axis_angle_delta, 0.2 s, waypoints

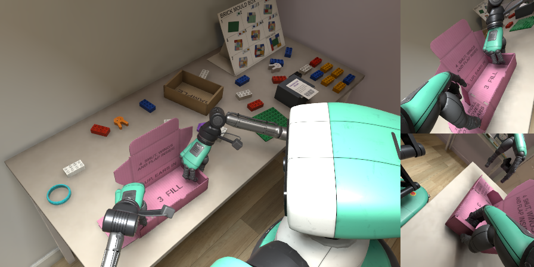R 464 -116 29, 2 -6 -100, -3 100 -6, 3, tips 17 37 123, 23 56 124, 5 54 122, -10 43 54, -22 42 51. L 448 111 109, 8 -22 -97, -79 58 -19, 54, tips 15 0 124, 15 -94 125, 6 -43 74, -10 -41 67, -21 -39 60. Base. Camera 8 378 945, 46 -51 -73, -70 -71 5

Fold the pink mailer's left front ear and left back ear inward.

right position: 0.1 0.0 -1.4; rotation: -0.10 0.98 -0.17 1.3; gripper: 0.0; thumb: 0.3 3.2 -1.6; index: -0.2 -1.2 -0.5; middle: 0.0 -1.1 -0.6; ring: 0.0 -0.1 0.2; little: 0.0 0.0 0.0
left position: -0.3 -0.3 -0.1; rotation: 0.11 -0.65 -0.75 5.3; gripper: 4.7; thumb: 0.0 -0.5 -0.1; index: 0.0 0.5 -0.2; middle: 0.0 0.0 0.0; ring: 0.0 0.0 0.0; little: 0.0 0.0 0.0
base: 0.0 0.0 0.0
